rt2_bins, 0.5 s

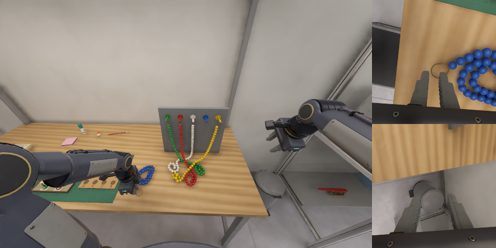R 448 -330 297, 39 1 -92, 92 2 39, 40. L 341 274 58, 0 0 -100, 99 16 0, 14. Base. Camera 59 5 672, 81 5 -59, 6 -100 0

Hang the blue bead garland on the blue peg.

0 128 128 128 128 128 128 162 129 121 96 128 128 138 222 128 128 128
